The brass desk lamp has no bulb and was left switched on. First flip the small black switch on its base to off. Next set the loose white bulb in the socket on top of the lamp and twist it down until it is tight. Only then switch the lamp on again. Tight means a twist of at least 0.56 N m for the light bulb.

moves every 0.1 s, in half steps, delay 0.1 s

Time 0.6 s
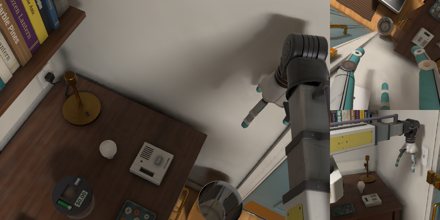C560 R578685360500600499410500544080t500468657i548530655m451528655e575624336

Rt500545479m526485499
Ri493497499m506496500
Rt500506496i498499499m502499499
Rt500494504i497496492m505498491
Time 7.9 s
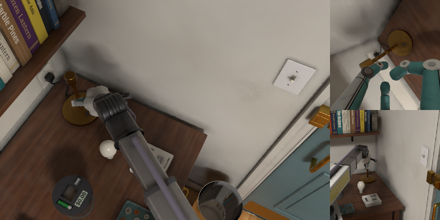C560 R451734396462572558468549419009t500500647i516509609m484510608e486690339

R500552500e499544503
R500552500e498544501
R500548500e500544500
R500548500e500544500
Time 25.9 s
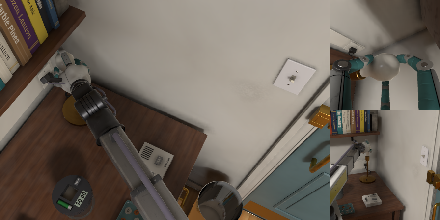C560 R432706413457530585571453553057t500464646i531518646m468520646e472688340

R495506496497536499500
R496504498498532501500
R498504497500518500500
hold
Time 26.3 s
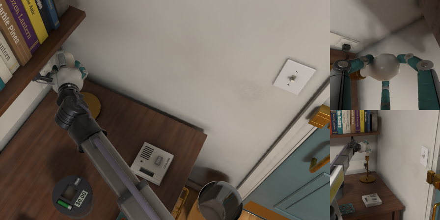C560 R432706413475530592580453537057t500464645i531519646m468520646e462688337

hold
R500500500500500500500
hold
hold
hold
R500500500500500500500i473486489m528475483
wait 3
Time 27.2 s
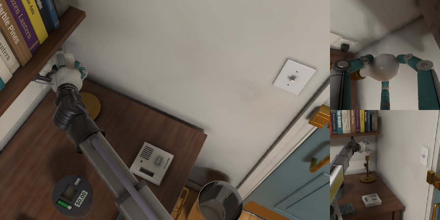C560 R432706413475530592580453537057t500464645i530518646m467520646e462688337

Rt500523492i475487490m529477484
R499502498t500511497i487494496m514488495
R498504497498502501500t500499500i500500501m500500501
Ri501500500m499500500
R499504498498500501500t500499500
Rt500499500i499499499m499499499
Rt500498500i499499500
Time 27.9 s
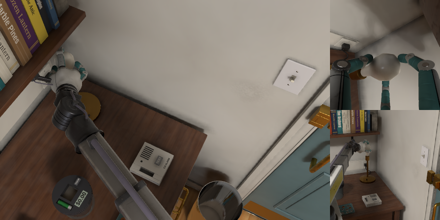C560 R431707412475531592580454537062t500463646i534521646m466521646e462688336

Rt500495500i503501500m496502500
Rt500491501i508504500m491504500
Rt500488501i512506500m489505501
Rt500490501
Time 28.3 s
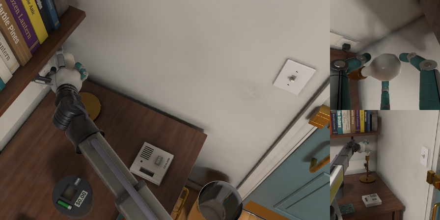C560 R431707412475531592580454537079t500453646i541524646m458524646e462688337

Ri505503500m496502500
Rt500497500
hold
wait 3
R504498492502492499500
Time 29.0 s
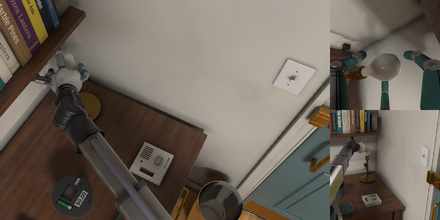C560 R431707412475531592580454537090t500447647i545527646m454526646e462688337

R510496483503478498500
R518496476502470499500
R522496473503470501500
R524496474501472502500
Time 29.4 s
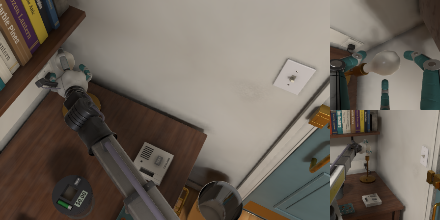C560 R434706408459530586572452551090t500447647i545527646m454526646e473688335

R524498479501476502500
R523500484500478500500
R523500487500478500500
R522500490500476500500
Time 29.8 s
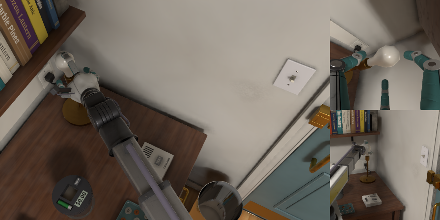C560 R438706404446530579563453561090t500447647i545527646m454526646e483688334

R525504495499474498500
R529506497498468497500
R528504495499470498500
R517500496500482500500
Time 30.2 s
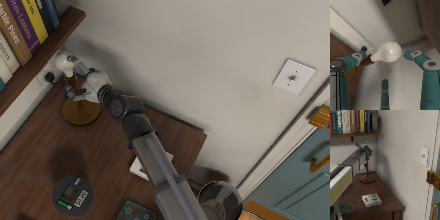C560 R444707402429531564547453575090t500447647i545527646m454526646e498688341

hold
hold
R500500500
R500502500
R500512500e501512502
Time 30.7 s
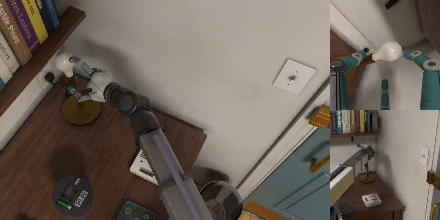C560 R445707401428531562545453576090t500447647i545527646m454526646e499688341

R500528500e501530502
R500544500e501540502
R500554500e499544503
R500556500e499544503
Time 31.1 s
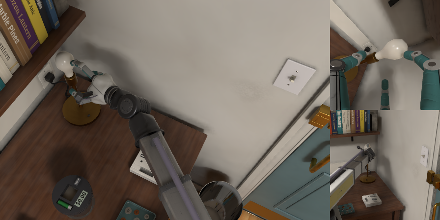C560 R445714401428531562545453576090t500447647i545527646m454526646e499696341

R500554500e499544503
R500548500e500544500
R500540500e502544499
R500524500e502530499
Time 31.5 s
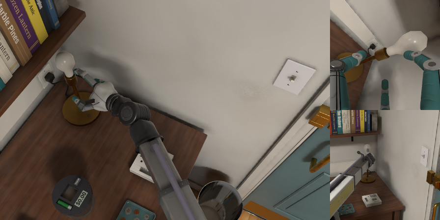C560 R444724402428532561544453576090t500447647i545527646m454526646e499706341

hold
hold
hold
hold
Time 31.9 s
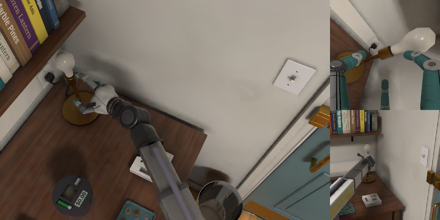C560 R444726402428531562545453576090t500447647i545527646m454526646e499707341

R501494502503498501500i500499500
R498472508510490510500t500504500i497498500m503498500
R498446518517482522500t500505500i496497500m504497500
R491432530519472528500t500505500m504498500
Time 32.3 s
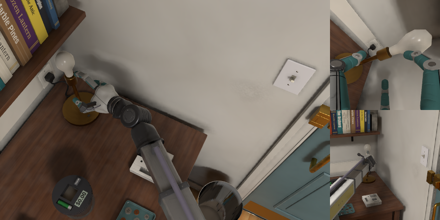C560 R444722403423524559543452576086t500449647i544526646m455526646e502707345

R482430534517464529500t500506499i491495499m509495499
R470444537514464524500t500501500i499499500m501500500
R462460536510468518500
R459478528504478509500
